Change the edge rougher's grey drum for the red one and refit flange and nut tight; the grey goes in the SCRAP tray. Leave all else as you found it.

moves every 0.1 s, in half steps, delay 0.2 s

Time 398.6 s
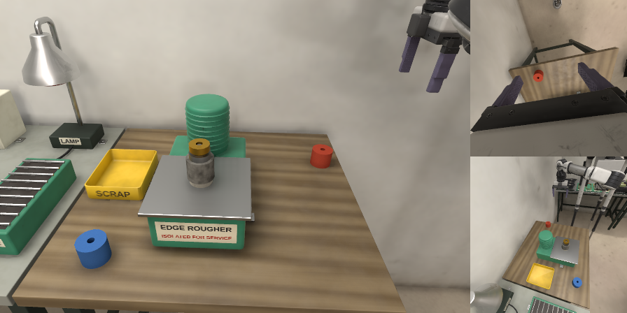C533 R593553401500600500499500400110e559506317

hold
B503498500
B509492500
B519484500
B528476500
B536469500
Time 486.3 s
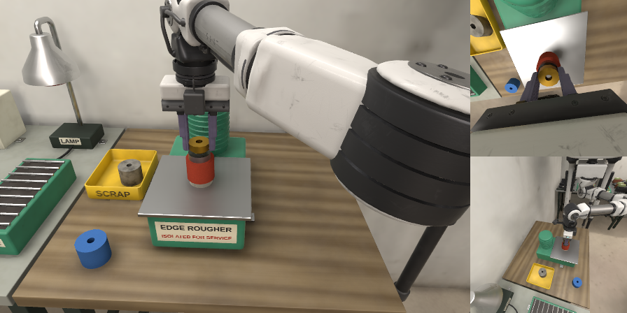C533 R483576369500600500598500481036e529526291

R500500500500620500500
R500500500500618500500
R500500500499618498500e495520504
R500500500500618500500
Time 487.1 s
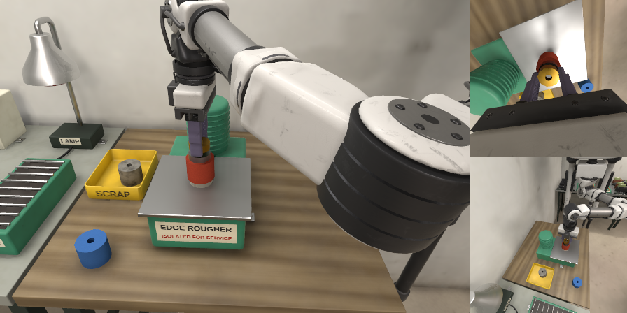C533 R483576369500600500467500406036e528531292

R500500500500570500500
R500500500500528500500
hold
hold
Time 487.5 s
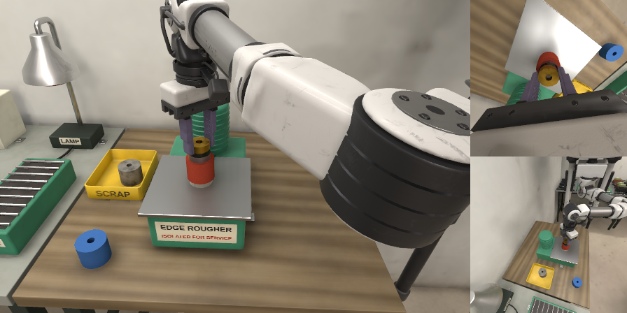C533 R483576369500600500424500435036e528531292

R500500500500500500512
hold
hold
hold
R500500500500492500500
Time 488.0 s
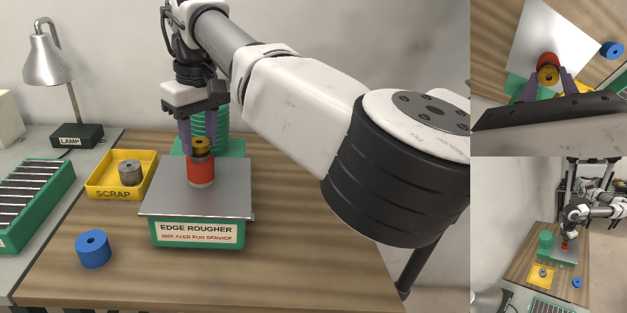C533 R483576369500600500424500435048e528531292

R500500500500454500500
R500500500500410500500
R500500500500388500500
R500500500500384500500
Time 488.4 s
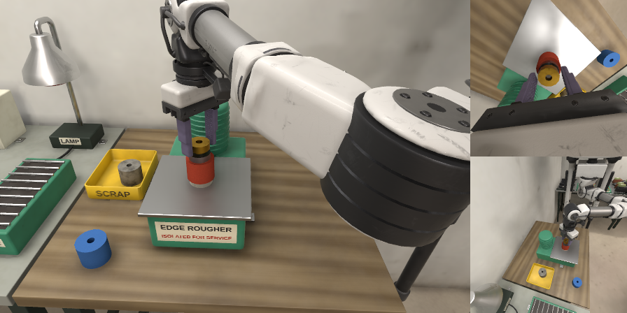C533 R483576369500600500448500414048e528530291

R500500500500382500500
R500500500500382500500
R500500500500382500500
R500500500500382500500
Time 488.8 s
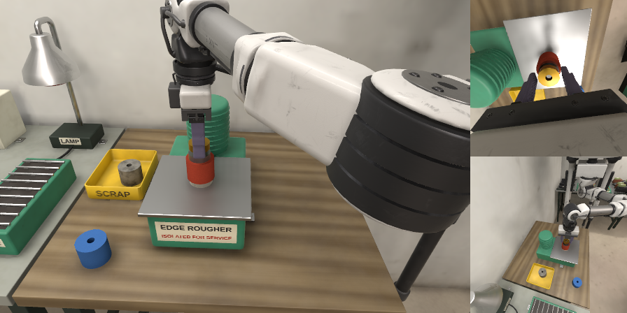C533 R483576369500600500539500408048e529526291

R500500500500382500500
R500498500500384500500
R500500500500384500500
R500500500500382500500
